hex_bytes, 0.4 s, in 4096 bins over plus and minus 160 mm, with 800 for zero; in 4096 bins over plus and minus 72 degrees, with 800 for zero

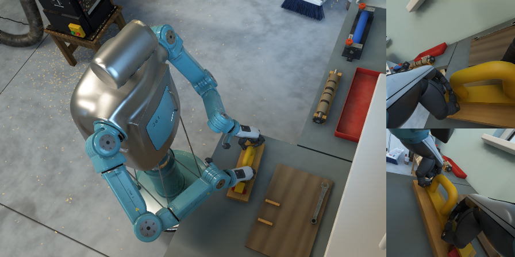R -37 1441 639, -1 98 18, 97 -3 25, 3, tips 18 33 106, 18 59 108, 7 44 74. L 11 1441 773, 7 98 -16, -97 3 -23, 3, tips 18 -34 107, 19 -60 108, 6 -43 74. Base. Camera 1473, -14 84 52, 99 16 0

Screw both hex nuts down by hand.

8028028007AA7F09D9FFF80480D7EB80C7E47E28017FF7DD8067F87FE7B080E9D1FA88018097F27FD8247F48008017EB800800800
